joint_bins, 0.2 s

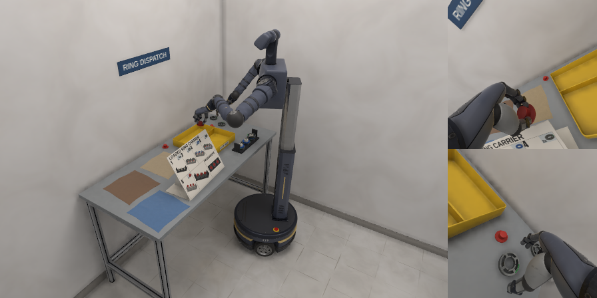R joints 29 78 -80 102 4 -31 93, 407 -443 98, 0 0 -100, 98 -20 0, 84, tips 15 -3 124, 24 97 126, 6 96 125, -10 40 66, -22 39 60. L joints 64 60 -79 130 33 -65 63, 489 170 327, 14 -4 -99, -96 25 -14, 20, tips 15 -28 124, 24 -61 126, 6 -65 125, -10 -43 56, -22 -42 51. Torso joints 931. Base. Camera 135 2033 1246, 9 -85 -51, -99 -10 0

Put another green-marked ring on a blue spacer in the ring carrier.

123 115 132 105 120 137 134 223 128 128 128 128 128 128 128 128 128 128 128 128 128 128 128 128 128 128 129 128 128 128 13 128 128 128 128 128 128 128 128 128 128 128 128 128 128 128 128 128 128 128
